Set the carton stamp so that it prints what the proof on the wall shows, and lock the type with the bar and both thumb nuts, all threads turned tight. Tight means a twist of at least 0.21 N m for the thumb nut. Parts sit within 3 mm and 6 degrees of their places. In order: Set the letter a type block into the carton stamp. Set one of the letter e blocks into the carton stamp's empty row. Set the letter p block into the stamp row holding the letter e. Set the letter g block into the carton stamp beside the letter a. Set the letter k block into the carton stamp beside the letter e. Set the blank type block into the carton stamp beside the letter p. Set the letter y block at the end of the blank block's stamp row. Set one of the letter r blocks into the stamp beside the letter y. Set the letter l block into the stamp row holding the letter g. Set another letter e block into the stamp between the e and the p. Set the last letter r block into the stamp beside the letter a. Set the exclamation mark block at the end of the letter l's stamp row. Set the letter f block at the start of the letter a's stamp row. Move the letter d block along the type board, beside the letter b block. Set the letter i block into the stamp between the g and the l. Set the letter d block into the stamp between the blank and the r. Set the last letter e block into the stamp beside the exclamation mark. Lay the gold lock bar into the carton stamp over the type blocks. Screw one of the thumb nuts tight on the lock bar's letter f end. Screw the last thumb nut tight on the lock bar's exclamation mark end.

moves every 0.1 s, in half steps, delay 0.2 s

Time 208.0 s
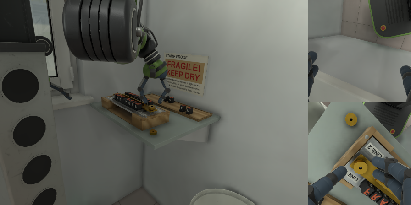C518 R499550414496600500400496497042t500470645i512529646m488530647e478494328 L394565427524594525434534433126t500575645i512426647m488426647e333478369

R504500439501460497500
R504506439502460499500i500500501
R504514442502462499500
R504542449500468500500
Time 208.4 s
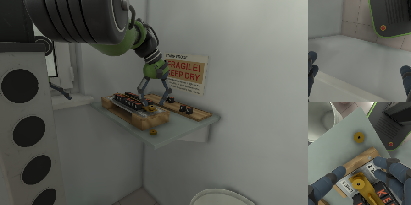C518 R500550403497600499404497473043t500470645i512530646m488530647e473486314 L394565427524594525434534433126t500575645i512426647m488426647e333478369

R502568460502476499500
R500576476500484500500
R500564490
R502540499
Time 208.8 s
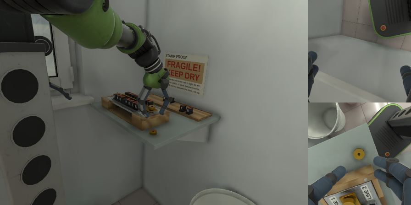C518 R501559395498600499410497457043t500470645i512530647m488530647e465480309 L394564427524594525434534433126t500575645i512426647m488426647e333478369

hold
hold
hold
hold
